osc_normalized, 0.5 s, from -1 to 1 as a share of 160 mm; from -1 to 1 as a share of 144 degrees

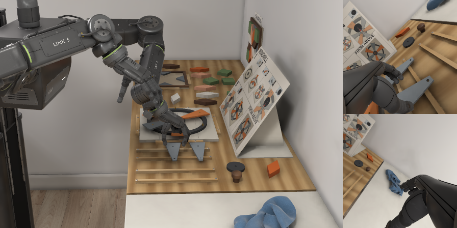R 451 -278 321, 0 0 -100, 100 0 0, 81, tips 13 -10 103, 18 89 104, 3 90 105, -11 90 102, -24 88 86. L 500 33 49, 0 0 -100, -98 -20 0, 47, tips 12 -9 105, 20 -69 106, 5 -69 105, -8 -34 55, -18 -33 50. Base. Camera 693 -1381 787, -13 90 -41, 99 15 1

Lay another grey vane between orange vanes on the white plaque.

[0.000, 0.000, 0.000, 0.000, 0.000, 0.000, -1.00, 0.000, 0.000, 0.000, 0.000, 0.000, 0.000, 0.000, 0.000, 0.000, 0.000, 0.000, 0.000, 0.000, 0.000, 0.000, -0.013, 0.006, -0.107, -0.004, 0.001, -0.003, -0.18, 0.000, 0.000, 0.000, 0.000, 0.000, 0.000, 0.000, 0.000, 0.000, 0.000, 0.000, 0.000, 0.000, 0.000, 0.000, 0.000, 0.000, 0.000]
